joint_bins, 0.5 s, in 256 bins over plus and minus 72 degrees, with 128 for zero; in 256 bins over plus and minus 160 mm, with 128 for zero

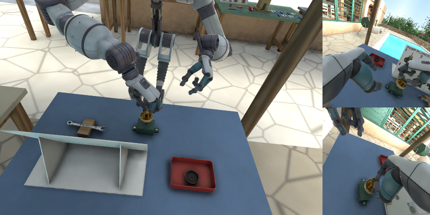R joints 95 19 -88 86 81 -50 -7, 715 171 135, 0 -1 -100, 29 96 -1, 0, tips 24 43 133, 28 71 136, 9 55 79. L joints 4 35 11 139 22 -63 84, 570 316 197, 54 -54 -64, -71 -70 -1, 26, tips 22 -26 153, 22 -90 155, 9 -54 92. Torso joints 505. Camera 1274 306 716, -71 -10 -69, -23 97 10

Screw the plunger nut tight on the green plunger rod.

123 126 130 143 69 101 227 0 128 127 128 128 128 128 128 128 128 128 128 128 128 128 128 128 55 128 128 128 128 128 128 128 128 128 128
